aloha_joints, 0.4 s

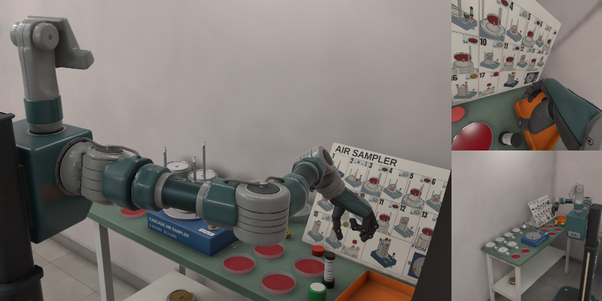R joints 79 86 -83 97 -128 73 -105, 493 -547 129, 1 0 -100, 55 -84 1, 42, tips 15 18 124, 24 75 125, 6 75 125, -10 40 66, -21 39 60. Torso joints 617. Base. Camera -611 -909 772, 78 52 -35, 55 -83 -1
[1.371, 1.501, -1.450, 1.691, -2.226, 1.275, -1.837, 0.43, 0.015, 0.018, 0.124, 0.024, 0.075, 0.125, 0.006, 0.075, 0.125, -0.010, 0.040, 0.066, -0.021, 0.039, 0.060, 0.617, 0.000, 0.000, 0.000]

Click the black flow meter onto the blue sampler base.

[1.356, 1.590, -1.445, 1.854, -2.236, 1.310, -1.768, 0.43, 0.015, 0.018, 0.124, 0.024, 0.075, 0.126, 0.006, 0.075, 0.125, -0.010, 0.040, 0.067, -0.021, 0.038, 0.059, 0.617, 0.000, 0.000, 0.000]
